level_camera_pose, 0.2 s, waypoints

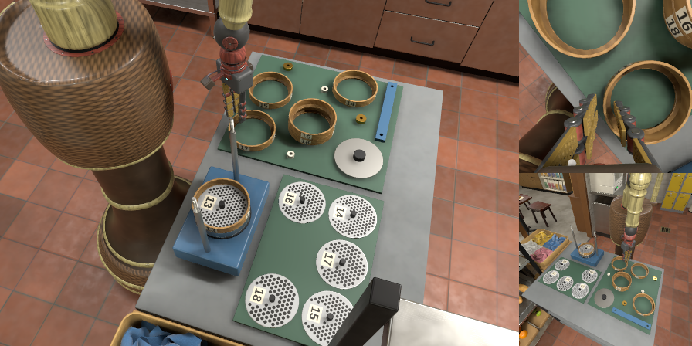R -64 911 791, 0 100 0, 63 0 -78, 26. Base. Camera 959, 0 84 54, 100 0 0
R484728448500600500563500422026 B500500500

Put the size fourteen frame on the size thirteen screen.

R486720449500600500563500422026
